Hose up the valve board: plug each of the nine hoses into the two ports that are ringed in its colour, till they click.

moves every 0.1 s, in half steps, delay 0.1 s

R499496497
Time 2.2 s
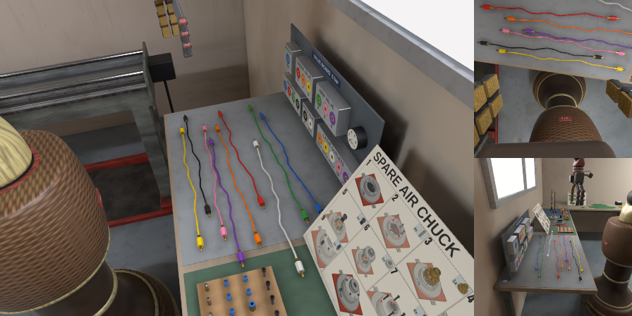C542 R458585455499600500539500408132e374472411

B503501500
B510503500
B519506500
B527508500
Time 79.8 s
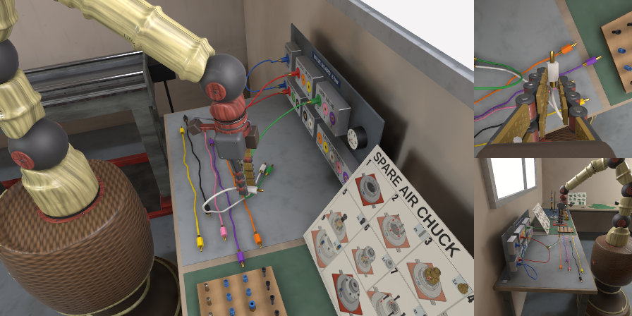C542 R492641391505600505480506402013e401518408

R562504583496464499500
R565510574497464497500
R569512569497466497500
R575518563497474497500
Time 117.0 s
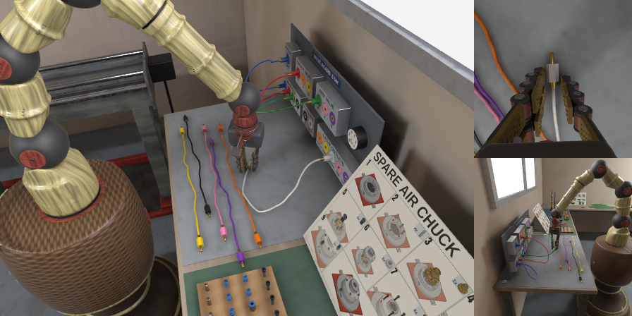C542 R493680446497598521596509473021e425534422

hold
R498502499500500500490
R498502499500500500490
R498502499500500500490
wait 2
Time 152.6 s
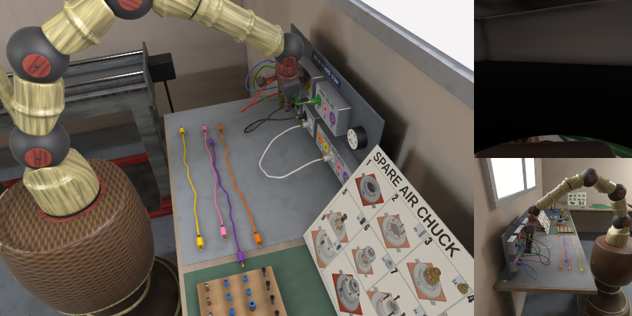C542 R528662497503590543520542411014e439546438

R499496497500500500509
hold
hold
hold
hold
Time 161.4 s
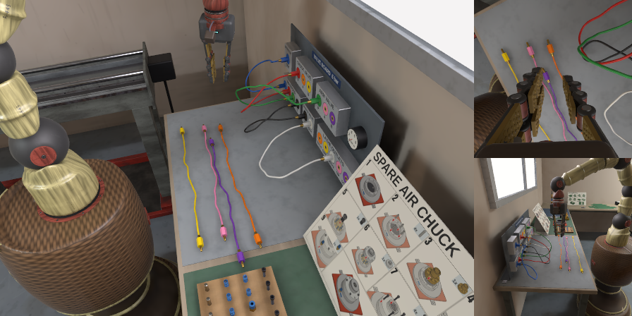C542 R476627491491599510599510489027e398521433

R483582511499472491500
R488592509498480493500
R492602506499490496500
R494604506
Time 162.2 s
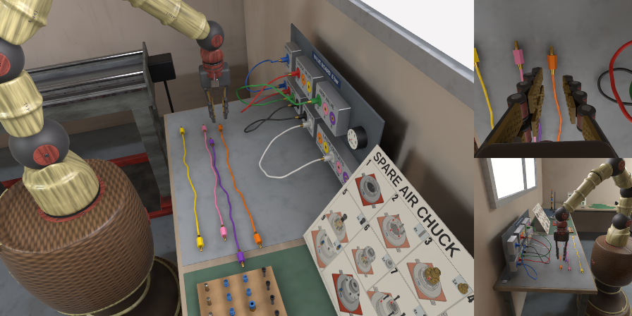C542 R471667496496600506599503511027e408531443

R498512499
hold
R499496497
hold
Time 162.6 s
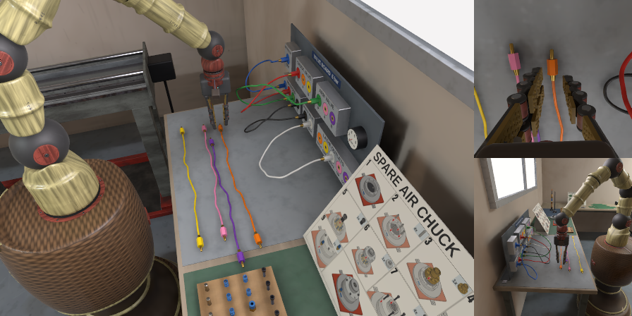C542 R471672496496600506599503511027e410533445

hold
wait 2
R501496496
hold
R499496497
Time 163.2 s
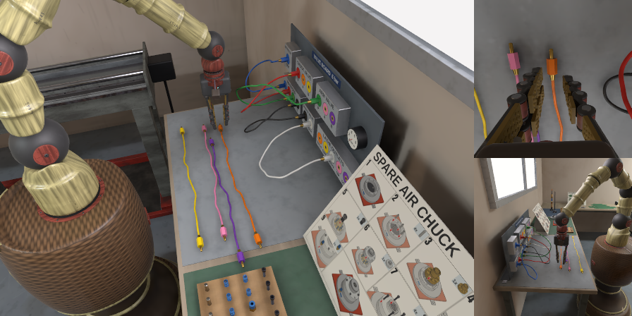C542 R471672496496600506599503511027e410533445

hold
R499496497500500500495
R499502497
R496514499502498501500
R494524500
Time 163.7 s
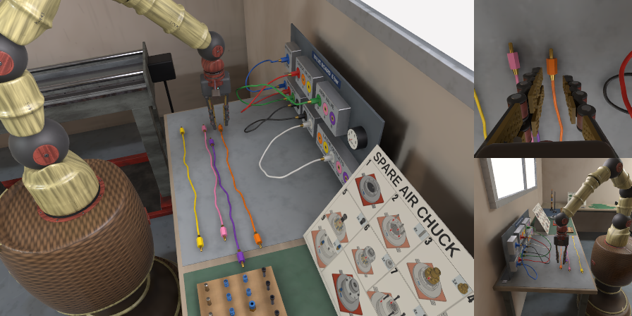C542 R471674496496600506599503512025e410534445

R496532501
R497528501
R498518499
R498506499
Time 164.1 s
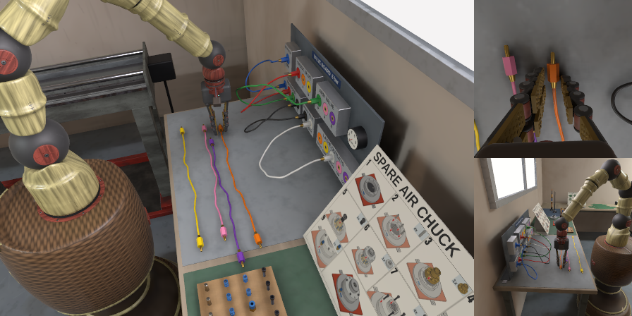C542 R470680497496600507599503512022e413537447

hold
R499498497
R499498497500500500478
hold
hold
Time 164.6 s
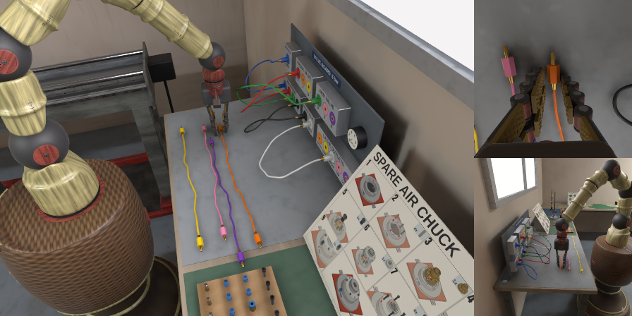C542 R470680497496600506599503512021e413537448

hold
hold
hold
hold
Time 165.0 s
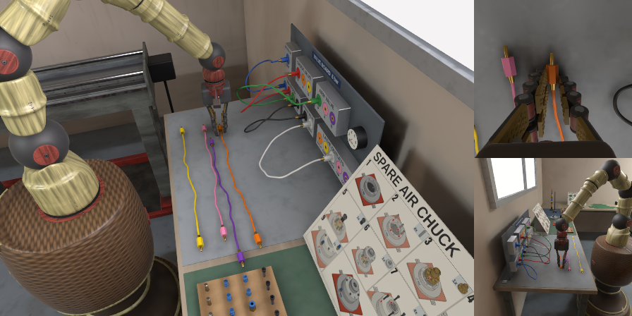C542 R470680497496600507599504512015e413537448

hold
hold
hold
hold
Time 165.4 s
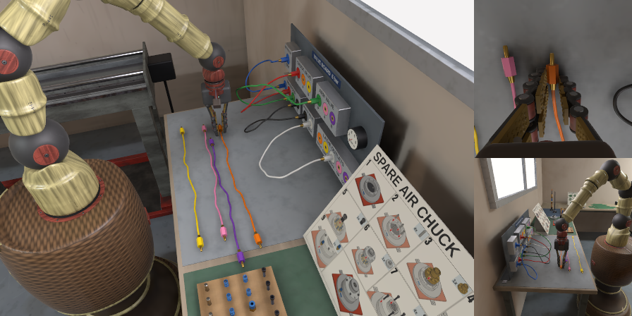C542 R470680497496600507599503512014e413537448

hold
R499484497
R501466496500502500500
R503438492500508500500
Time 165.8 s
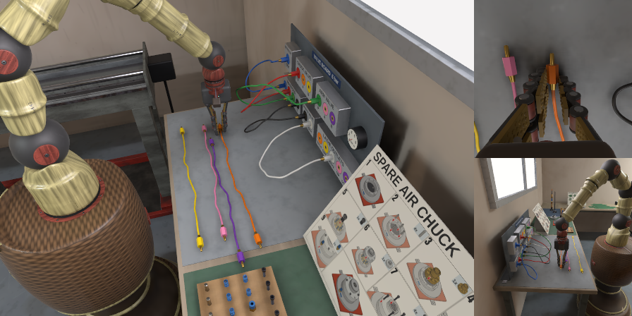C542 R470678497496600507599503512014e413536447

R503420491500516500500
R506410489500526500500
R507410487500534500500
R508412488500536500500
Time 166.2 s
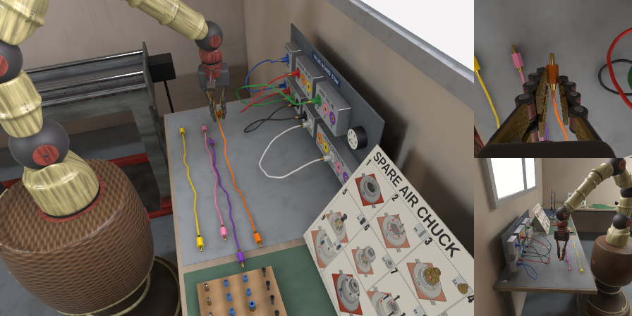C542 R471662495498600507600503497014e406530442

R511412487500536500500
R512414485500538500500
R514414484500538500500
R519414483500538500500
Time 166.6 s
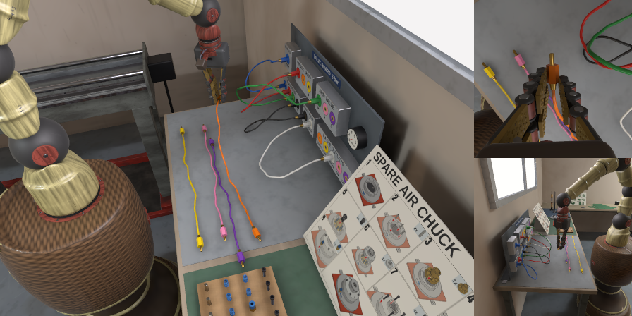C542 R474644493500600508595502469014e399524436

R521416482500538500500
R524418481501538498500
R528420480501536498500
R535422479500536500500
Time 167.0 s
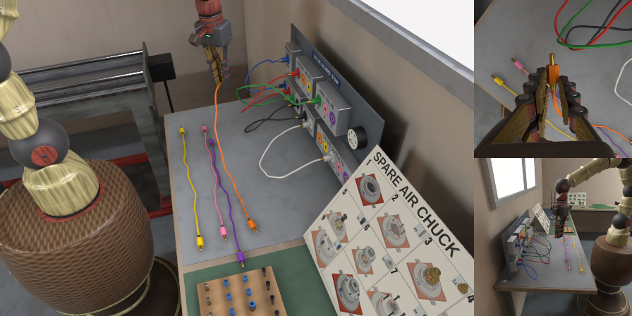C542 R479626489503600508582502443014e394520431

R544426477498538499500
R554440479498538499500
R564454480501538498500
R576476483501536498500
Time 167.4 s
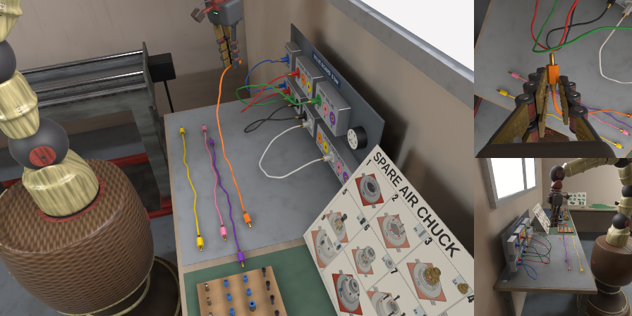C542 R490612485505600506563501422014e396518430

R579498486499536497500
R579522494499538497500
R573538498499538497500
R570552501501536498500
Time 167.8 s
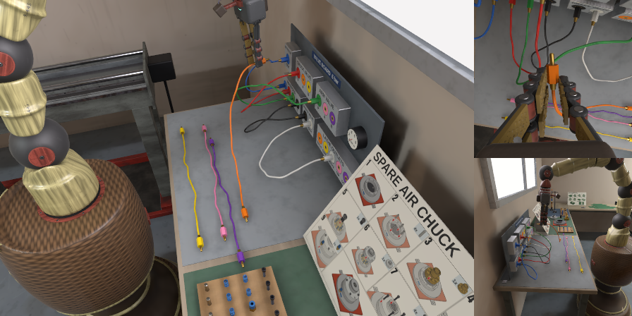C542 R509615484507600503536500407014e411524436

R568558505501532498500
R563564508501520498500
R557562507
R541548504
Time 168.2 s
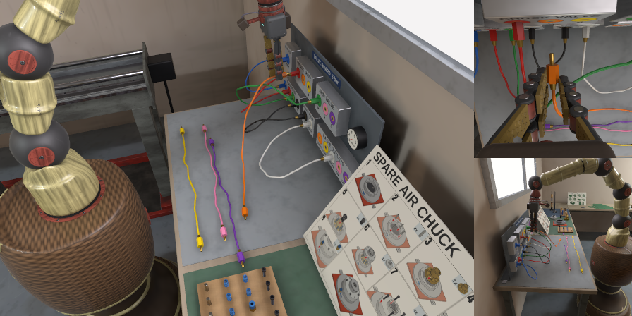C542 R523628486507600501520500402014e425533441

R525528502
R508510501
R501500498
hold
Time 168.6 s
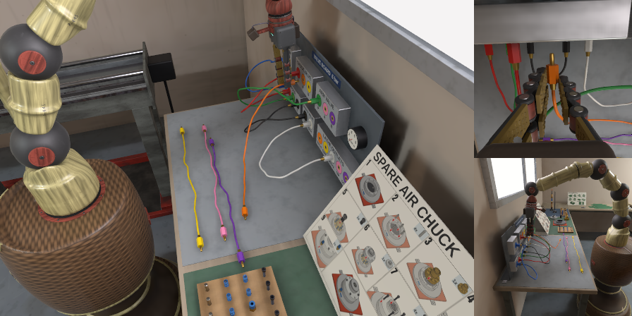C542 R527633486508600502521500402014e428535442

hold
R506498502496500499500
R511496504492502499500
R513496505490502499500
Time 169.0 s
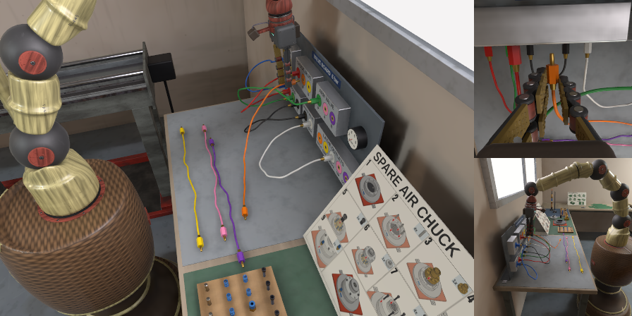C542 R528632487509600499520497402014e430536444

R512498502492500499500
R508496501
R509496499498500499500
R513494500
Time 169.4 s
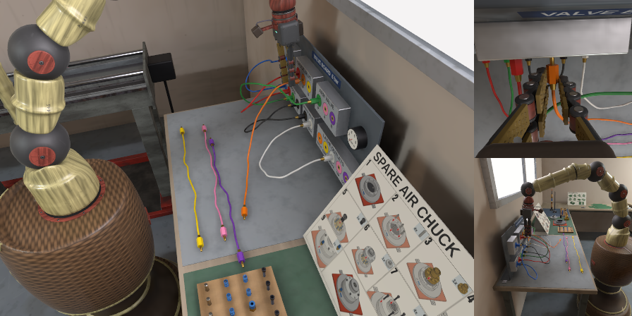C542 R531633488509599495520493402014e432538446

R515496501501500498500
R519494500504498495500
R523492502506498494500
R523490502508500494500
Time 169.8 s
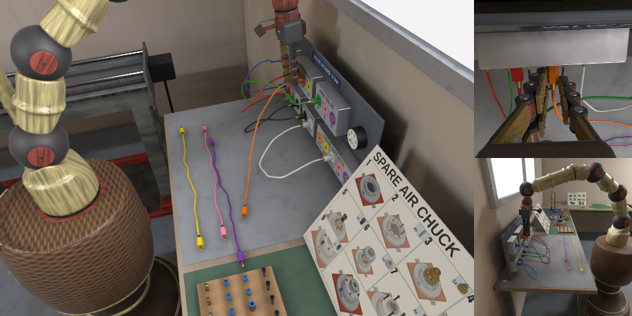C542 R532633488509599495521494402014e434539446

R527490501511500493500
R529490502513500492500
R532490501513500492500
R531490503513500492500
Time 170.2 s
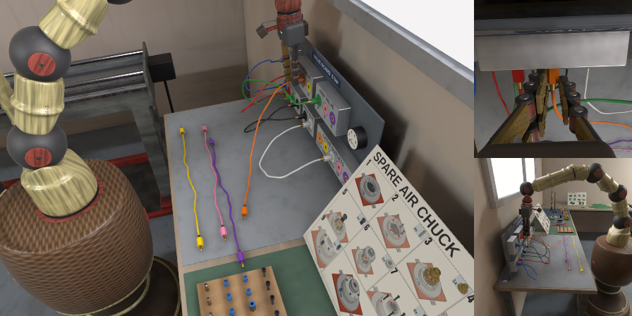C542 R534632488508600503521502402014e436540444

R523490500513500494500
R515492499508502494500
R505496498503502497500
R499498497501502498500
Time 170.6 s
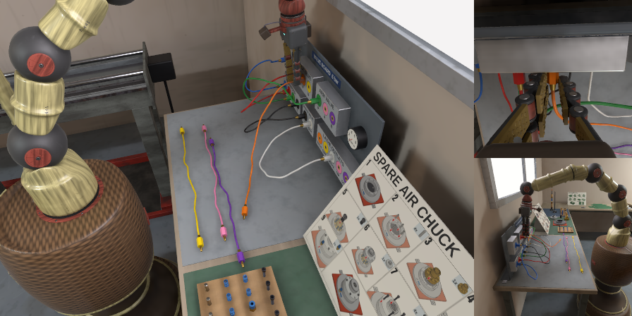C542 R534632488506599508521507402013e436540443

R495500496500502500500
hold
R497498497
hold
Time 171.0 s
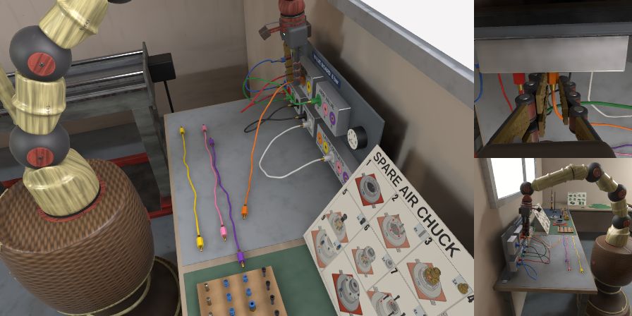C542 R534632488506599508521507402013e435539443

hold
R499498497500502500513
hold
hold
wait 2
